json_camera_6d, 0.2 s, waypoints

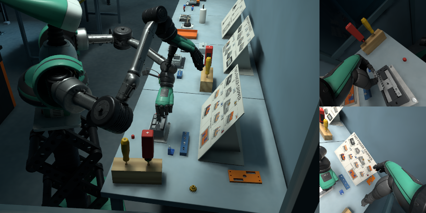R 79 -139 1046, 0 83 55, 96 -15 24, 96, tips 15 -12 123, 21 106 124, 4 106 125, -13 107 122, -28 104 102. L 3 46 1319, -1 84 55, 18 -54 82, 8, tips 15 -30 124, 15 -64 125, 7 -44 64, -9 -41 57, -20 -39 54. Base. Camera 883, 0 -83 -55
{"right": {"position": [0.079, -0.139, 1.046], "rotation": [-0.284, -0.531, 0.799, 0.959, -0.154, 0.239], "gripper": 0.096, "thumb": [0.015, -0.012, 0.123], "index": [0.021, 0.106, 0.124], "middle": [0.004, 0.106, 0.125], "ring": [-0.013, 0.107, 0.122], "little": [-0.028, 0.104, 0.102]}, "left": {"position": [0.003, 0.046, 1.319], "rotation": [-0.983, -0.112, 0.146, 0.183, -0.536, 0.824], "gripper": 0.008, "thumb": [0.015, -0.030, 0.124], "index": [0.015, -0.064, 0.125], "middle": [0.007, -0.044, 0.064], "ring": [-0.009, -0.041, 0.057], "little": [-0.020, -0.039, 0.054]}, "base": [0.000, 0.000, 0.000]}

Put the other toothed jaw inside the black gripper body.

{"right": {"position": [0.079, -0.140, 1.047], "rotation": [-0.284, -0.531, 0.798, 0.959, -0.154, 0.239], "gripper": 0.096, "thumb": [0.015, -0.012, 0.123], "index": [0.021, 0.106, 0.124], "middle": [0.004, 0.106, 0.125], "ring": [-0.013, 0.107, 0.122], "little": [-0.028, 0.104, 0.102]}, "left": {"position": [0.008, 0.058, 1.324], "rotation": [-0.983, -0.103, 0.150, 0.182, -0.537, 0.824], "gripper": 0.000, "thumb": [0.016, -0.044, 0.120], "index": [0.017, -0.049, 0.121], "middle": [0.007, -0.044, 0.064], "ring": [-0.009, -0.041, 0.057], "little": [-0.020, -0.039, 0.054]}, "base": [0.000, 0.000, 0.001]}
